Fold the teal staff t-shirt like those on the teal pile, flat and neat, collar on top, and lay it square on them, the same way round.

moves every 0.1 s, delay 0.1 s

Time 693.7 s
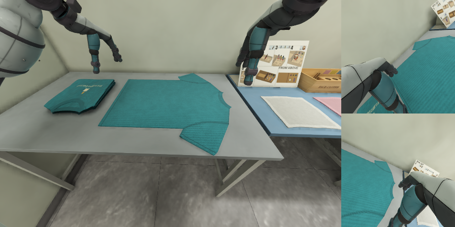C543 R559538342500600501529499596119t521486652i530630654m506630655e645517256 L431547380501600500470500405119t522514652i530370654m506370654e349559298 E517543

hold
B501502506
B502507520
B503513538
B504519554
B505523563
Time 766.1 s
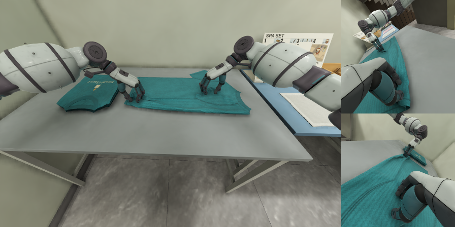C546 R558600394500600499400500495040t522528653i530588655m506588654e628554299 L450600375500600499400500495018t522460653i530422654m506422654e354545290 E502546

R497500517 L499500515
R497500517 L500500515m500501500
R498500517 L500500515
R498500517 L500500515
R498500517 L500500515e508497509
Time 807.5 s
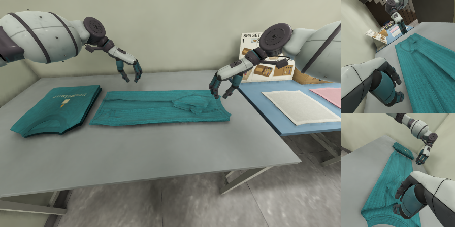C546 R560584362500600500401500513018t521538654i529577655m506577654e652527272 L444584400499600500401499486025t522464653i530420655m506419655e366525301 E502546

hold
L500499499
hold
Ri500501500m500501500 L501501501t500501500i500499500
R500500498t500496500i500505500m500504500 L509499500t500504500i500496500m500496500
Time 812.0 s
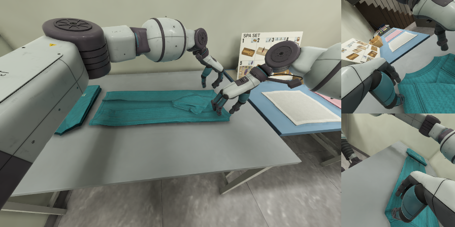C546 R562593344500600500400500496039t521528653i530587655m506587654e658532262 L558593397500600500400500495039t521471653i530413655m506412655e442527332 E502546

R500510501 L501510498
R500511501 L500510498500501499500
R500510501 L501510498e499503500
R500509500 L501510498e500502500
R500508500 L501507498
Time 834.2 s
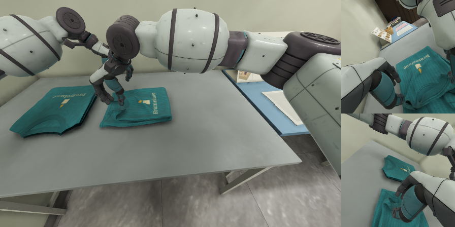C546 R444576341500600500403500526037t521529653i530586655m506586654e582531324 L438576387500600500404500473037t522470653i530414654m506414654e354545290 E502546

R531511502500502500500 L525511499
R531515502 L523514499500498499500
R527517502500502499500e526508491 L520517500500498499500
R520520501500502499500e519507493 L514520499500498500500
R513520501500502500500e513508495 L510521499500498500500
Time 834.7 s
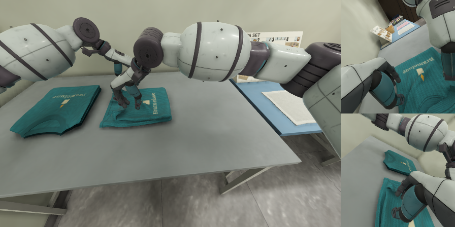C546 R457583342500600500404500529037t521529653i530586655m506586654e594535320 L449583387500600500405500469037t522470653i530414654m506414654e356547292 E502546

R507520500499502500500 L505520499
R504517500 L502516500500498499500
R501514499500501499500 L499513500
R498510499 L498511499
R490506498 L494508499
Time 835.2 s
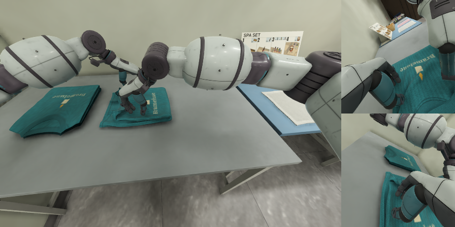C546 R460592342501600500405501531037t521529653i530586655m506586654e598540319 L450592386501600500406500466037t522470653i530414654m506414654e356551292 E502546

R483505498 L490506500
R481503498 L486504500
R482502498 L484503499
R484501498e486498505 L484501499e493496492
R484501497e485497505 L484500499
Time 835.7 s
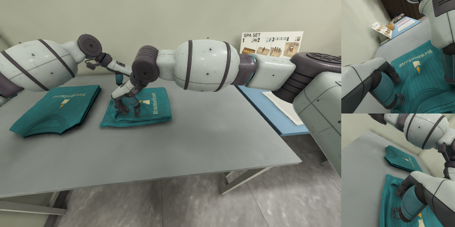C546 R451593341501600500405501531037t521529653i530586655m506586654e590541322 L444594386501600500406501466037t522470653i530414654m506414654e354551288 E502546

R485500498e487498504 L485500499
R484501498e487501504 L484502499
R484501498e486500504 L484501500
R484502498 L484501499
R484501498 L485501499
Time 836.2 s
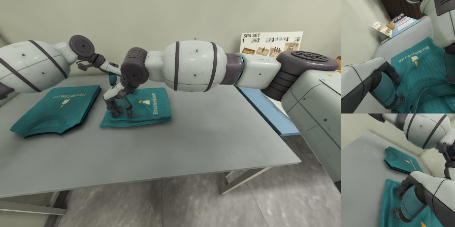C546 R443594340501600500405501531037t521529653i530586655m506586654e582541324 L436594386501600500406501467037t522470653i530414654m506414654e351551285 E502546

R485501498 L484501499
R484502498 L484501499
R484502498 L484502499
R484502498 L484502499
R485502498 L484502500
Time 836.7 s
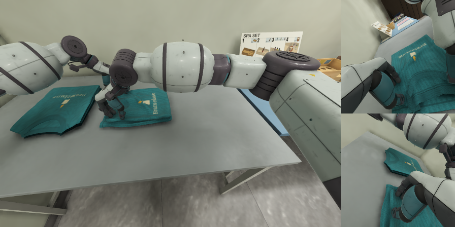C546 R435595339501600500405501531037t521529653i530586655m506586654e574542326 L427595385501600500406501467037t522470653i530414654m506414654e348551281 E502546

R485502498e485498503 L484501499
R484502498e485497503 L485502499
R484501498t500501500 L484502499
R484501498 L484501500
R484501498 L484501499
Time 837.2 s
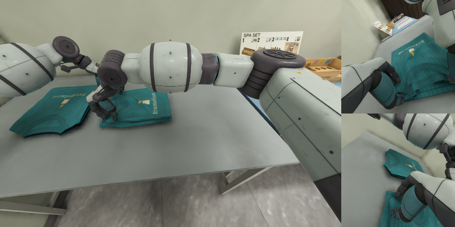C546 R427595338501600500405501531037t521529653i530586655m506586654e566541327 L419596385501600500406501467037t522470653i530414654m506414654e346551278 E502546

R484501498 L484501499e496496494
R484501498 L484501499
R485500498 L484500499
R485501498 L485501499
R485500498 L484500500
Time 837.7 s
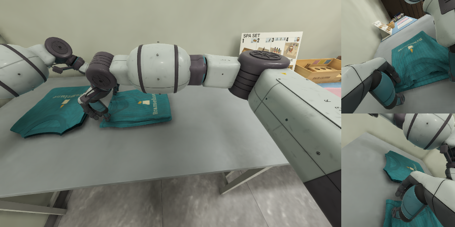C546 R419596337501600500405501531036t521530653i530586655m506586654e558542328 L411596384501600500406501467037t522470653i530414654m506414654e344551275 E502546

R484500498 L484500500
R484499498 L484499499
R486494499e487494501 L487494498
R490488498e490490501 L490488499i500501501e498493497
R496480500e496487500 L496480500
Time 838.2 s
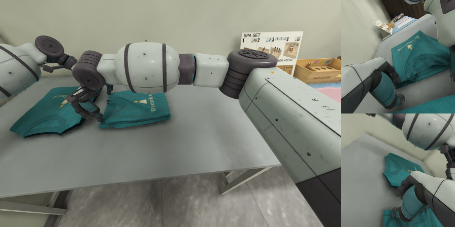C546 R412594336501600499405501531036t521530653i530586655m506586654e551540328 L404594384501600499406501467037t522470653i530413655m506414654e343549273 E502546

R501474500e501486500 L501473500
R510471501e509485500 L510472500
R518471502e518485499 L518471502
R526473504e524487499 L527474504
R529480503e529490498 L530480503
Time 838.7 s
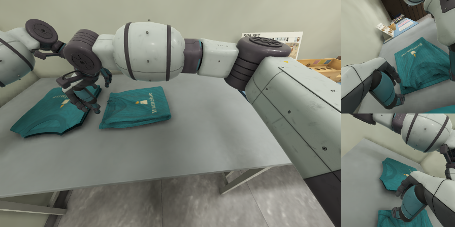C546 R418580337501600500405501531036t521530653i530586655m506586654e557533328 L410580385501600500406501466036t522470653i530414655m506414654e345545277 E502546

R521490502 L521490502i500500499
hold
hold
hold
hold
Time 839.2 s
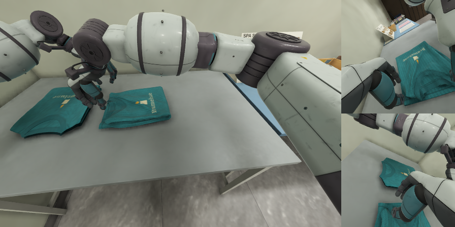C546 R423577337501600500405501531036t521530653i530586655m506586654e562531327 L415578385501600500406500467036t522470653i530414654m506414654e346545279 E502546

hold
R502500500 L502500500
R502500500 L502500500
hold
hold
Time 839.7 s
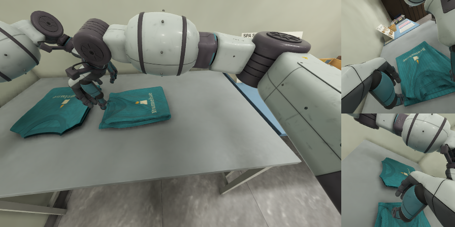C546 R423577337501600500405501531036t521530653i530586655m506586654e563531327 L416578385501600500406500467036t522470653i530414654m506414654e346545279 E502546

hold
R501500501500501500500 L501500501 B500500501
R503500501 L504500501 B500500502
R505500502500501500500 L506500502500501500500 B500500504
R506500503500501500500 L509500503 B500499506
R508500504500502500500 L511500504500502500500 B501499509
R510500504500502500500 L514500505500502500500 B501499510
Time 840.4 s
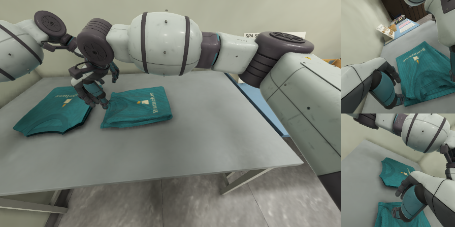C546 R426577339501600500406501533036t521530653i530586655m506586654e565531327 L419578386501600499405500468036t522470653i530414654m506414654e348545282 E502546

R512500505500502500500 L516500506501503500500 B501499512
R513500505500503500500 L518501506500503500500 B501499513
R515500506500503500500 L520500506500503500500 B502499515
R517500506500503500500 L522500507500503500500 B502499517
R518501507500503500500 L524500508500503500500 B501499518
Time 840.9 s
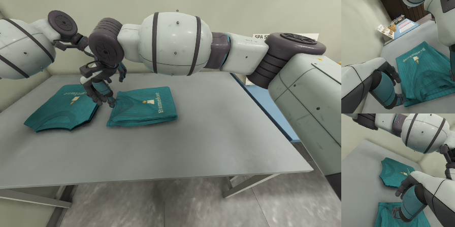C546 R433577341500600500407501538036t521530653i530586655m506586654e572532326 L429578390501600500404500473036t522470653i530414654m506414654e353546288 E502546

R520500507500504500500e518497496 L526500508500504500500e514498517 B501498519
R521500506500504500500e519496496 L528499507500504500500 B502498521
R523499506500505500500 L530500507500504500500 B502498522
R523500507500505500500 L531501507500505500500 B502498523
R524500508500505500500 L532501507500505500500 B502498523
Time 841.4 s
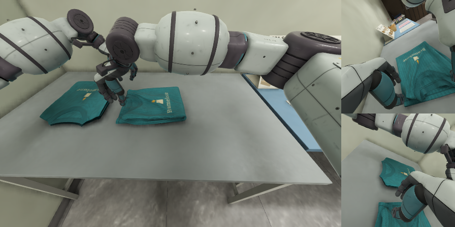C546 R443577344500600500410500544036t521530653i530586655m506586654e581531324 L442577393500600499402500479036t522470653i530414654m506414654e360546296 E502546

R525500506500504500500 L533499507500505500500e519498517 B502498525
R526500506500505500500 L535500506501505500500 B502499525
R526500506500505500500 L534499506501505500500 B502498525
R526500505499505499500e522498492 L535501505500505500500 B503498525
R527500505499505499500e524497491 L535501505500505500500 B503498526
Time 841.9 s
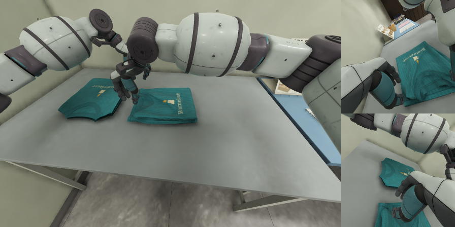C546 R457577348500600500415500553036t521530653i530586655m506586654e594532320 L461577396500600500401500489036t522470653i530414654m506414654e372546307 E502546

R528500505500505500500e524497490 L536500504500505500500 B503498526
R527501504500505500500 L535501503500505500500 B502498526
R526499503500505500500 L535499502500505500500 B502498525
R526500502500505500500 L535500502500505500500e523498514 B502498525
R525500502500505500500 L534500501500505500500e522497513 B502498524
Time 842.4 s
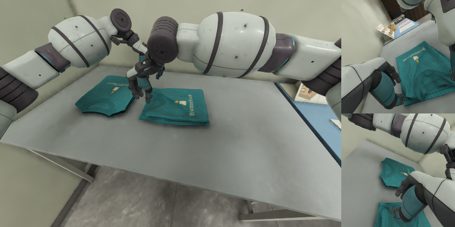C546 R471577350500600500420500560036t521530653i530586655m506586654e606531315 L479577398500600500400500498036t522470653i530414654m506414654e385546315 E502546

R525500502500505499500 L533500501500504500500e522498512 B502498524
R524499502500504499500 L531500500500504500500e521498511 B502498523
R522499501500504500500 L529500500500504499500 B502499522
R521501500500504500500 L528500499500504500500 B502499520
R520501501500504500500 L526500499500504500500 B501499519
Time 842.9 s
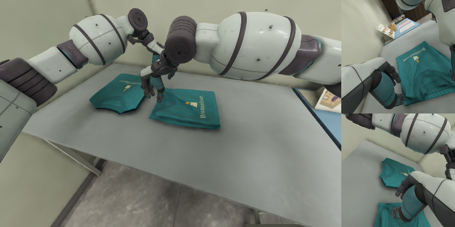C546 R482577351500600500425500566036t521530653i530586655m506586654e615531309 L494577397500600499400500505036t522470653i530414654m506414654e395545321 E502546

R519500500500503500500 L525500499501504500500 B501498518
R518500499500503500500e514497490 L523500498500503500500 B501498516
R516499499500503500500 L521499498500503500500 B502499515
R514500500499503500500 L518500498500503500500 B502499513
R511501500499502500500 L515501499 B501499512
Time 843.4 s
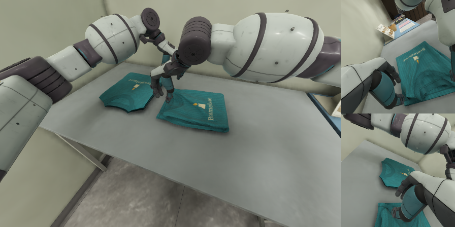C546 R492577351500600500429500570036t521530653i530586655m506586654e623531304 L506577397500600500401500512036t522470653i530414654m506414654e405545325 E502546

R510501500500502499500 L512501499500502500500 B501499510
R509499499 L510500498e507497503 B500500508
R506499499500501500500 L509499498e505496502 B500500505
R503500499 L505500499 B500500504
R502500500 L503500500500501500500
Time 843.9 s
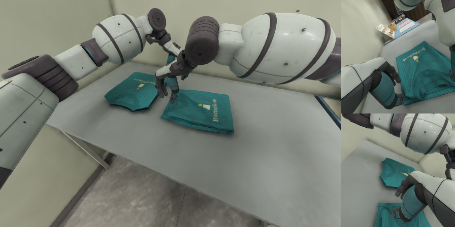C546 R496577350500600499430501572036t521530653i530586655m506586654e626532302 L511577396500600500401500514036t522470653i530414654m506414654e408545326 E502546

hold
hold
hold
Lt500501500i500499500m500499500
R501500499500503500500t500496500i500503500m500503500 L501501499t500504500i500495500m500496500
R503500497500506500500t500494500i500506500m500506500 L502502499500501500500t500508500i500492500m500492500
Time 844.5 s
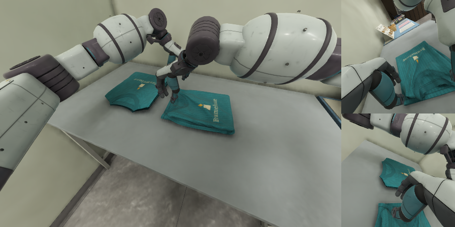C546 R496577350500600499431501572036t521530653i530587655m506586654e626531302 L512577396500600500401500514037t522471653i530414654m506413654e409545326 E502546

R504500496500508500500 L502503499
R504500496500508500500 L502502499500501500500
R503501496500509500500 L502502498500501500500m500499500
R504501497500510500500 L503503498500502500500
R504502496500511499500 L503503498
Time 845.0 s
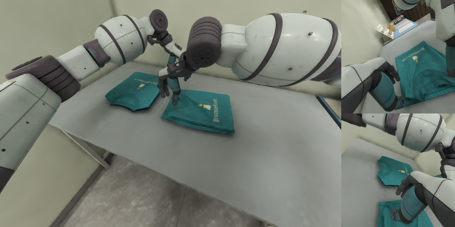C546 R498577349500600499441500580048t521524653i530592655m506592654e626531301 L513578395500600500401500516052t521478653i530406654m506406654e409545326 E502546

R505502496500512499500 L503504498500501500500
R504502496500513500500 L503504498500502500500
R505502497501513500500e496496502 L504504498
R506503497501514499500e495494503 L504503498500502500500
R506503497500515499500e494495504 L504504497500502500500
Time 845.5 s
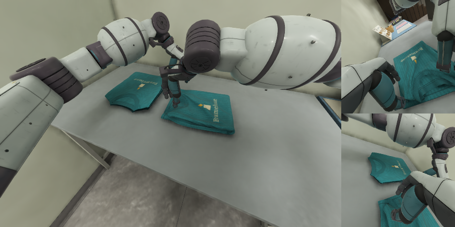C546 R500578347500600500462500592048t521524653i530592655m506592654e625530302 L514580394500600500402500519052t521478653i530406654m506406654e411547327 E502546

R505503498500516500500e492496505 L504504497500502500500
R505504499500517500500 L504505497500502500500
R505505500500517499500 L504505498500503500500
R505506500500517499500 L504505498
R504506501500516499500 L505505498500502500500
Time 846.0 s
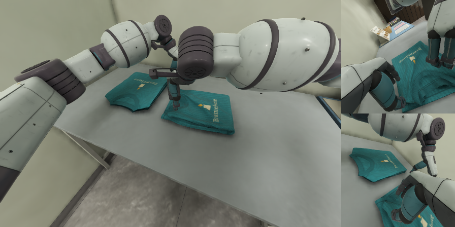C546 R503580346499600500490500600048t521524653i530592655m506592654e621530305 L517583393500600500403500524052t521478653i530406654m506406654e412548327 E502546

R504506501500516499500 L504505497500502500500
R504506502500515499500 L504504497500502500500
R503506503501514499500e488499508 L504504497500502500500
R502506503501513499500e487498508 L504504498500502500500
R503506504500512499500 L503504498500502500500
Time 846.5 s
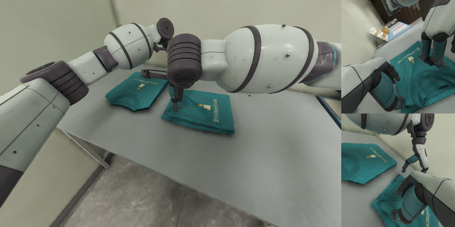C546 R505583347500600500517500598048t521524653i530592655m506592654e616530309 L519585391500600500404500527052t521478653i530406654m506406654e414550327 E502546

R503505504500511500500 L503503498
R502505503500510500500 L503503498500501500500
R501505503500509499500e490496506 L502502498500501500500
R501505503500509499500e491490505 L502502499500501500500
R501504503500508499500e491488504 L502502499500501500500
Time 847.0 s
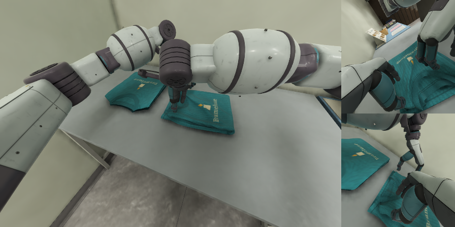C546 R506586348500600500534500594048t521524653i530592655m506592654e612530311 L520586390500600500404500529052t521478653i530406654m506406654e415550328 E502546

R501503503500507500500e492490503 L502501499500501500500
R501503502500504500500 L501502499500501500500
hold
hold
hold
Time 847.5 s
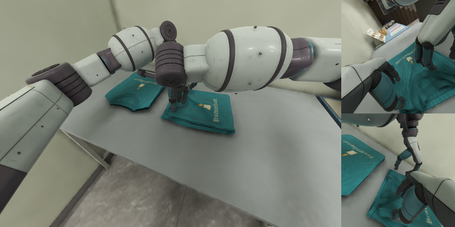C546 R506587350500600500543500590048t521524653i530592655m506592654e610527312 L521587390500600500405500530052t521478653i530406654m506406654e415551328 E502546

hold
hold
L499500500
R499500500
hold
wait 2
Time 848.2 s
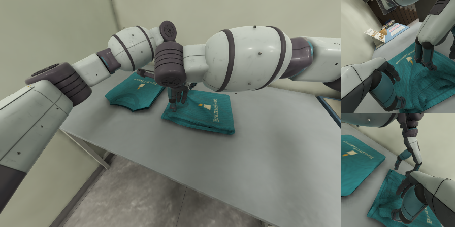C546 R506587350500600500543500590048t521524653i530592655m506592654e609527313 L520587390500600500405500530052t521478653i530406654m506406654e415551328 E502546

R500502500 L500501500
R500503500 L500503500
R500504501 L500504500
R500505501 L500505500
R500507501 L500507500
R500508501 L500509500e498501499
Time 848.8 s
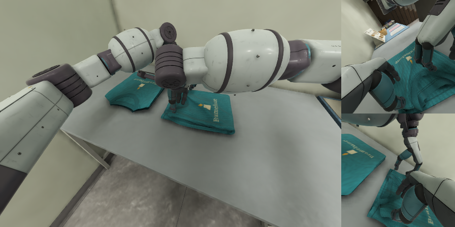C546 R506589350500600500543500590048t521524653i530592655m506592654e609528313 L520589390500600500405500530052t521478653i530406654m506406654e415552328 E502546

R500510501500499500500 L500510500
R500511501 L500510500
R500511501e501503500 L500511499
R500510502500499500500 L500511499501500500500
R499509502 L500510500
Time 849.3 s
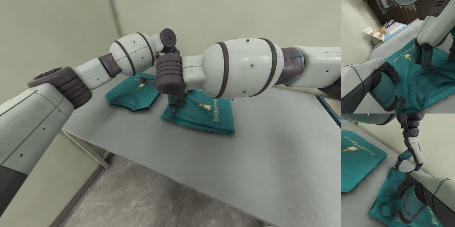C546 R506594351500600500542500591048t521524653i530592655m506592654e609530313 L520594390500600500405500530052t521478653i530406654m506406654e415553327 E502546

R500509501 L500509500
R500507501 L501507500
R500506501 L501506500
R500505501 L500504500
R500504500500499500500 L500503500
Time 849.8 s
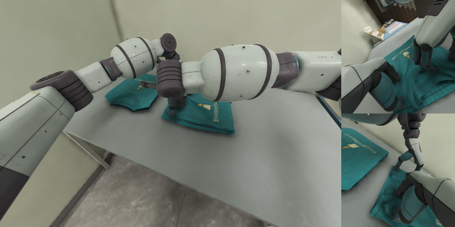C546 R506598351500600500541500591048t521524653i530592655m506592654e609533313 L521598390500600501405500530052t521478653i530406654m506406654e415556327 E502546

L500502500
R500501500
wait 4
Rm500501501
R500502500t500499500 L500502500
Lt500500501
R500502500 L500503500
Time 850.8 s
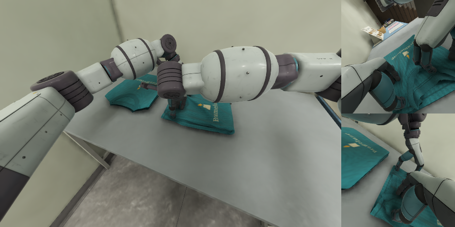C546 R506599351500600500540500591049t521524653i530592655m506593655e609533313 L521599390500600501405500530052t521478653i530406654m506406654e414556327 E502546

R500502501
hold
R500502500 L500502501
R500502500 L500503501i500499501
R500503500t501500499m500500499 Lt500501499
